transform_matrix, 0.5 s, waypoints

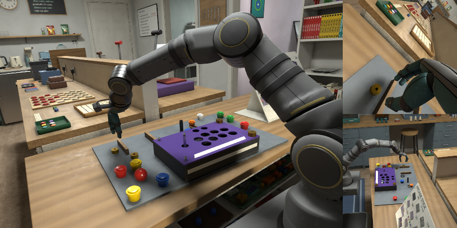R 618 202 80, 0 -1 -100, 100 -3 0, 35, tips 12 15 104, 20 63 106, 5 63 106. Base. Camera -64 377 358, 83 -47 -31, -51 -86 -6
matrix: 0.029 1.000 -0.001 0.618 1.000 -0.029 -0.006 0.202 -0.006 -0.001 -1.000 0.080; gripper: 0.035; thumb: 0.012 0.015 0.104; index: 0.020 0.063 0.106; middle: 0.005 0.063 0.106
base: 0.000 0.000 0.000

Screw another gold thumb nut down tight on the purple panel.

matrix: 0.009 1.000 0.003 0.624 1.000 -0.009 -0.002 0.218 -0.002 0.003 -1.000 0.059; thumb: 0.012 0.015 0.105; middle: 0.005 0.062 0.105
